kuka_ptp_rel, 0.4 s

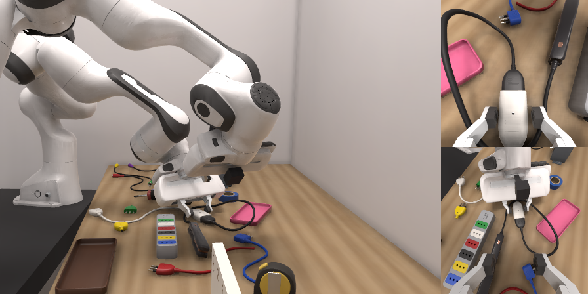R joints 53 26 -49 115 62 81 41, 579 -151 151, -28 65 -71, 91 41 0, 50. L joints -82 -51 121 126 131 45 68, 531 -14 24, 37 -59 -72, -85 -53 0, 44. Camera 538 -1259 413, 4 98 -17, 100 -4 2

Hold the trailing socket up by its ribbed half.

L: PTP_REL {A1 -0.06, A2 -0.22, A3 0.21, A4 1.32, A5 1.35, A6 0.94, A7 -1.57}
